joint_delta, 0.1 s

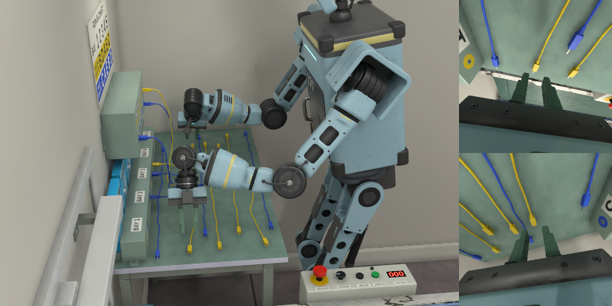R joints 35 0 -5 84 -26 -107 89, 494 -316 63, 6 -45 -89, 100 -3 8, 26. L joints 44 12 -21 75 -5 -110 100, 515 324 64, 0 45 -89, -100 -1 -1, 26. Torso joints 511. Base. Camera 489 1644 982, -6 -89 -46, -100 8 -2

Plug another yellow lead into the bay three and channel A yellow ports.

R501500501496501502500500 L499501500499500503499500 B500500500
